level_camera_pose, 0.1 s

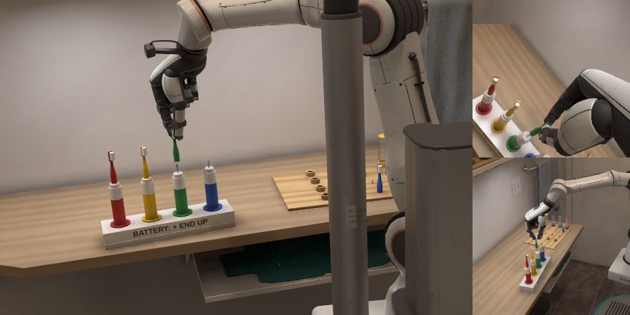R -169 398 1434, 0 100 0, -54 0 84, 0, tips 22 52 177, 23 80 178, 10 64 89, -15 61 80, -31 60 73. Camera 639, -3 31 95, 100 8 0
R458599609500600500446500584000t500500500i500500500m500500500r500500500l500500500

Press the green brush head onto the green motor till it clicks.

R458601608t502524491i504476490l501499500
